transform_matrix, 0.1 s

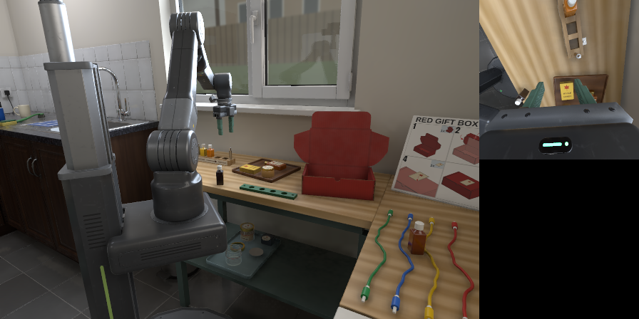R 345 509 946, 0 0 -100, 85 52 1, 60. Base. Camera -2 -811 1208, 28 92 -28, 95 -31 -3
matrix: -0.521 0.853 0.004 0.345 0.853 0.521 0.004 0.509 0.002 0.005 -1.000 0.946; gripper: 0.060
base: 0.000 0.000 0.000

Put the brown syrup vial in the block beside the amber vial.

matrix: -0.460 0.888 -0.001 0.362 0.888 0.460 -0.004 0.452 -0.004 -0.003 -1.000 0.957
